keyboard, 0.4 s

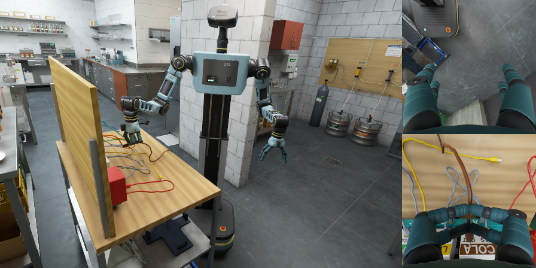R -317 501 993, 0 100 0, 62 0 -79, 0, tips 19 -6 109, 19 7 108, -19 7 108, -19 -8 108. L 444 587 1093, 0 100 0, 100 0 -7, 112, tips 19 66 131, 19 -66 131, -19 -66 131, -19 66 131. Base. Camera 1540, 2 39 92, 100 -5 0

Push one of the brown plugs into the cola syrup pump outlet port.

R> a1 f10
